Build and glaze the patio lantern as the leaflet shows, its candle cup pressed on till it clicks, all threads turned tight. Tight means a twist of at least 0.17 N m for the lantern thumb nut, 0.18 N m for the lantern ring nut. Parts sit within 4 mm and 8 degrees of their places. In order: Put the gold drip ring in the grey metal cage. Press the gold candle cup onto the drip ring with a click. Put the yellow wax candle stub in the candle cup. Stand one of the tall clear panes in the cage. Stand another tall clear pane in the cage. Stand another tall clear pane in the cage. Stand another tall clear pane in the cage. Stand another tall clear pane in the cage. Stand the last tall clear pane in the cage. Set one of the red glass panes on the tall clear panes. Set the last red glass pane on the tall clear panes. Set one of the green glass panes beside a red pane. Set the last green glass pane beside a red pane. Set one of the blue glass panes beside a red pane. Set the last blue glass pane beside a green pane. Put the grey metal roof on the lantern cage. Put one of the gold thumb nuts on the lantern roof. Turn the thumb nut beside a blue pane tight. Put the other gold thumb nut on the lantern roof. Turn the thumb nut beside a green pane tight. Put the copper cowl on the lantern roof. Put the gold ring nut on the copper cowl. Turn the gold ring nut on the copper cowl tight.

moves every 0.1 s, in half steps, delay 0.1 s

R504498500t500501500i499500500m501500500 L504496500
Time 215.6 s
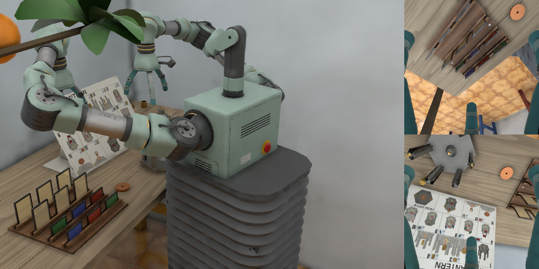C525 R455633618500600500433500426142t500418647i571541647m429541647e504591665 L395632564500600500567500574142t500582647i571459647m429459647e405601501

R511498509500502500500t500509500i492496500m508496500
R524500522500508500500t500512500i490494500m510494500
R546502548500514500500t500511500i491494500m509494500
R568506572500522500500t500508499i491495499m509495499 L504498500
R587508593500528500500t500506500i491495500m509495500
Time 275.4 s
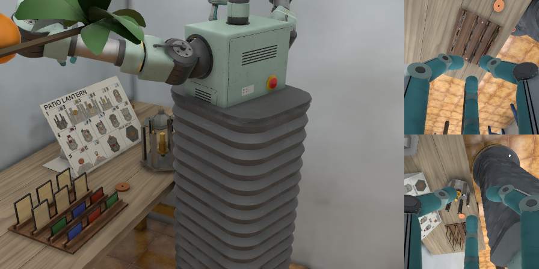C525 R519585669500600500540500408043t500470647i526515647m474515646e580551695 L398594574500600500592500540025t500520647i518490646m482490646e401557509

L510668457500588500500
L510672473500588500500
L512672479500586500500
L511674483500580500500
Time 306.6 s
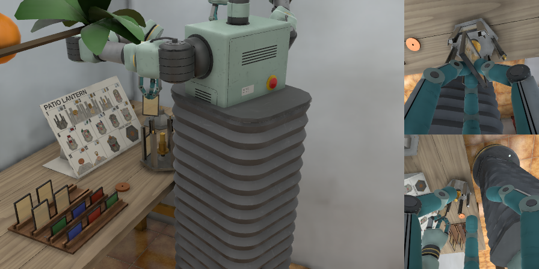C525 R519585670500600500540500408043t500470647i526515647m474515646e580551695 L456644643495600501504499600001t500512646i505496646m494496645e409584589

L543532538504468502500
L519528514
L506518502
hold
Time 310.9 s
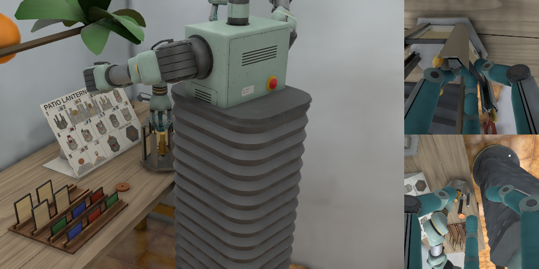C525 R519585670500600500540500408043t500470647i526515647m474515646e579551695 L462683649500600502485498599001t500512646i505496646m494496645e419614593

Lt500501500i501500500m499500500
Lt500502500i502499500m498499500
Lt500503500i503499500m498499500
Lt500503500i503498500m497498500
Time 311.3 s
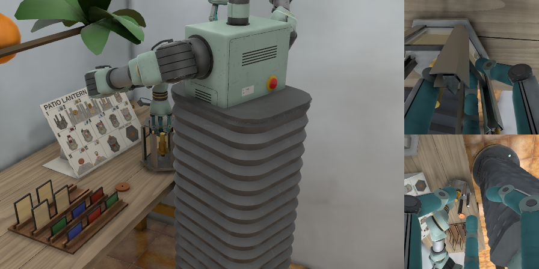C525 R519585670500600500540500408043t500470647i526515647m474515646e580551695 L462687649500600503485497599005t500515646i506495646m492495645e420616592

Lt500503500
Li505498500m496498500
L500498498t500499500i506498500m496498501
L500494498t500499500m496498501
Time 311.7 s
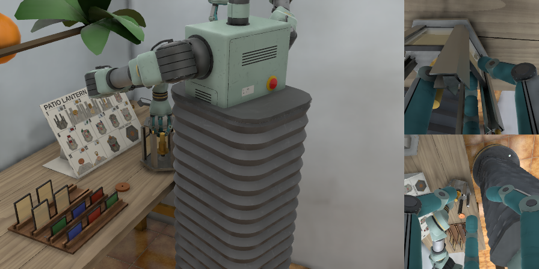C525 R519585670500600500540500408043t500470647i526515647m474515646e579551695 L462687649500600503485497599012t500518646i509493646m490493645e420616592

L500476498
L500452498t500503501i505498501m495498501
L500422498498500500500t500503500e487460507
L497402492498498500500t500503500
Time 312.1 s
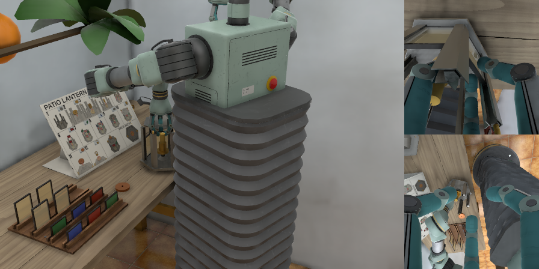C525 R519585670500600500540500408043t500470647i526515647m474515646e579551695 L462685649500600503485497599018t500517646i515492646m486491646e419615593

L482400470496492500500
L461412439496484500500
L438432405496476500500
L422446379498470498500
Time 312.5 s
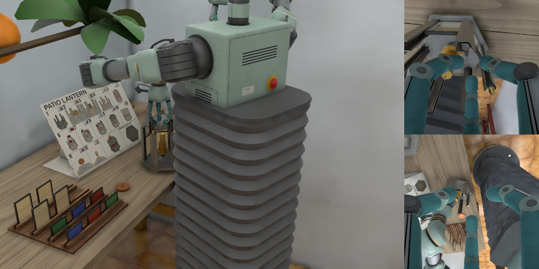C525 R519585670500600500540500408043t500470647i526515647m474515646e579551695 L460670646500600501482499598024t500520646i518490647m482490647e415606592

L413460362498466498500
L410470356498462500500
L408482354498462500500
L408494354498462500500
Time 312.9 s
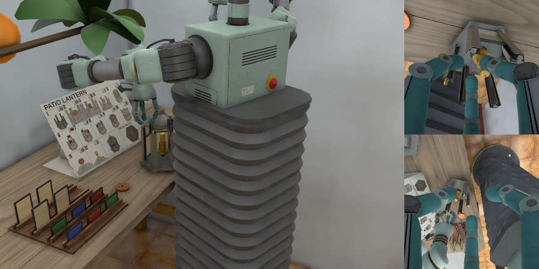C525 R519585670500600500540500408043t500470647i526515647m474515646e579551695 L447663627500600501466500594025t500520646i518490647m482490647e403602572

L408506356498462500500
L408516356500462500500
L410524356500462500500
L410528356500464500500
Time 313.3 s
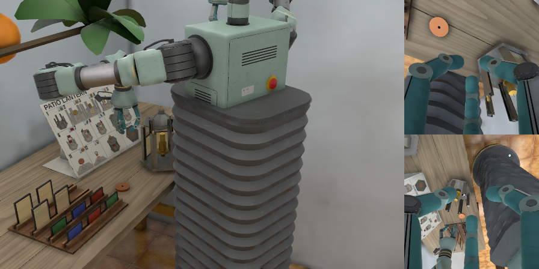C525 R519585670500600500540500408043t500470647i526515647m474515646e580551695 L433664605500600500447500585025t500520646i518490647m482490647e396601545

L410532356498464500500
L409532358498464500500
L409532358500462502500
L409530358500462502500
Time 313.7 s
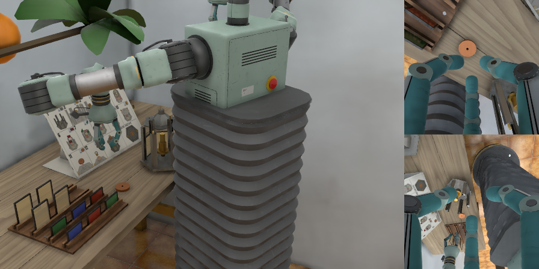C525 R519585669500600500540500408043t500470647i526515647m474515646e580551695 L418668583501600500431501573025t500520646i518490647m482490647e397600517

L409530358500462502500
L409530360500464502500
L413530364500466500500
L420528375500468500500
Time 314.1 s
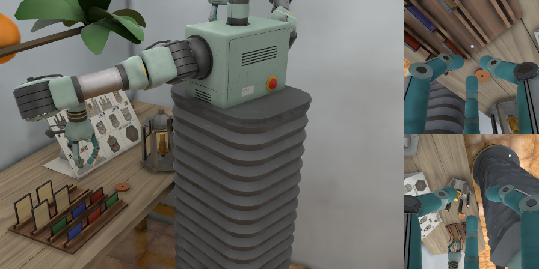C525 R519585669500600500540500408043t500470647i526515647m474515646e580551695 L406673564500600500420500559025t500520646i518490647m482490647e405593494

L440530403500476500500
L461532437500484502500
L483526466
hold
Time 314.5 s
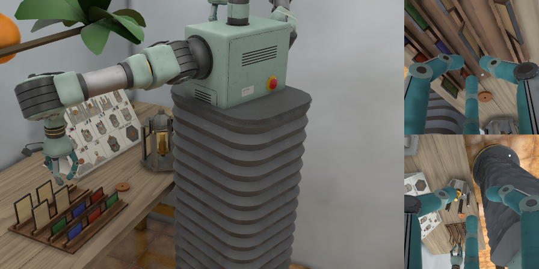C525 R519585669500600500540500408043t500470647i526515647m474515646e579551695 L393679545501600500411500545025t500520646i518490647m482490647e410588484

hold
hold
L502498500500498500500
hold
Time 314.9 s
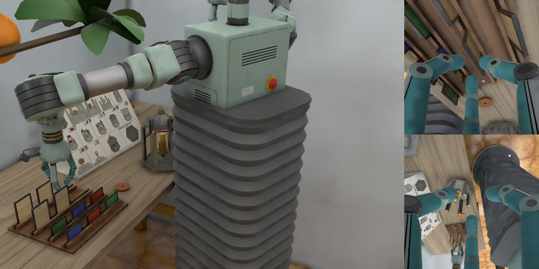C525 R519585669500600500540500408043t500470647i526515647m474515646e579551695 L392681543500600500410500544025t500520646i518490647m482490647e411588484

hold
L504512500
L506528500t500496500i495502500m504502500
L506542500m505503500
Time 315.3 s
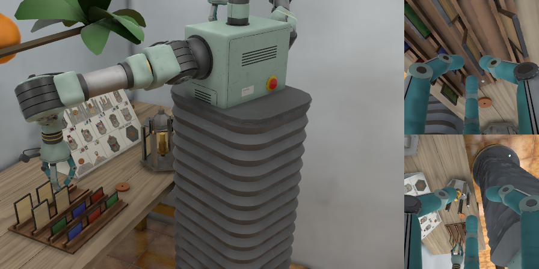C525 R519585669500600500540500408043t500470647i526515647m474515646e579551695 L392682543500600500410500543024t500520646i518490647m482490647e411588484

L504544500t500496501i495503500
L502532500t500496500i495503499m505503499
Lt500495500i495503500m505503500
Lt500494500i495503500m505503500
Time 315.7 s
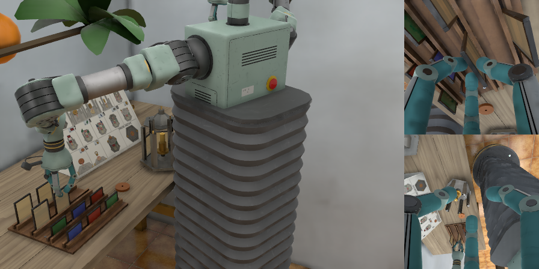C525 R519585669500600500540500408043t500470647i526515647m474515646e579551695 L392688543500600500410500543012t500515647i512493647m488493647e409591486

Lt500499500i495503500m504502500
Lt500501499i500500499m505503499
Lt500501499m506504499
Lt500497499i497502499m502502499
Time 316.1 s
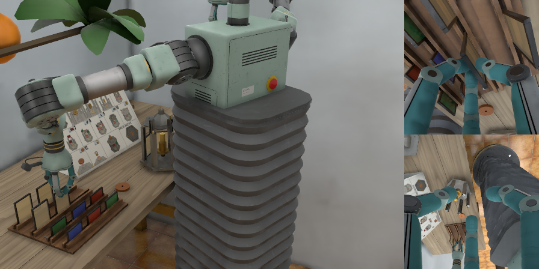C525 R519585669500600500540500408043t500470647i526515647m474515646e579551695 L392689543500600500410500543007t500515647i509494647m492495647e409591486

Lt500489496i487508494m510507493
Lt500481491i478513486m519512485
Lt500477487i474516479m525515479
Li476515480
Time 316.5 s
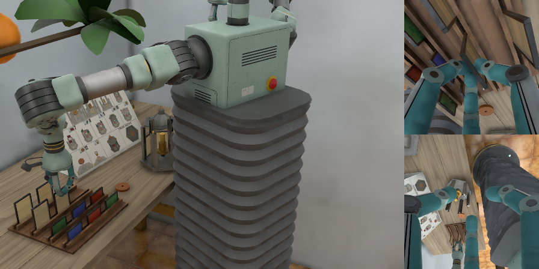C525 R519585669500600500540500408043t500470647i526515647m474515646e579551695 L392689543500600500410500543002t500512647i505496646m494496646e409592486

hold
L504496500m524515480
L506496502
hold
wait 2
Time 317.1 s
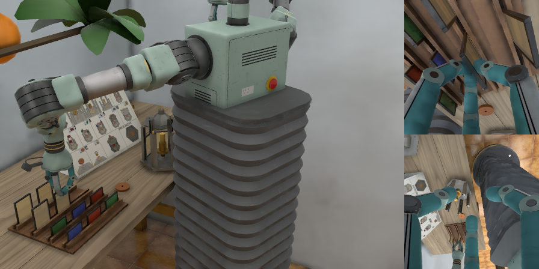C525 R519585669500600500540500408043t500470647i526515647m474515646e579551695 L392689544500600500410500543001t500512646i505495646m494495646e409592487

hold
L504478500
L506458502500502500500
L516440519500514500500
